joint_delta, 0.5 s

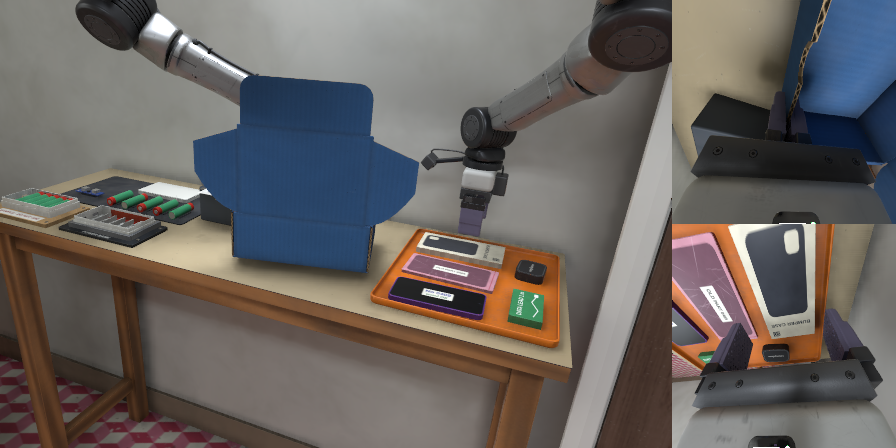R joints 47 34 -88 70 61 -58 -47, 493 -255 897, 0 0 -100, 100 0 0, 89. L joints 45 24 -95 82 49 -65 -6, 410 101 896, 0 1 -100, -97 -24 0, 3. Torso joints 622. Base. Camera -431 -326 1228, 87 33 -37, 37 -93 5

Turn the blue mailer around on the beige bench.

R500500500499500500500500 L398564578616405446869497 B500500500
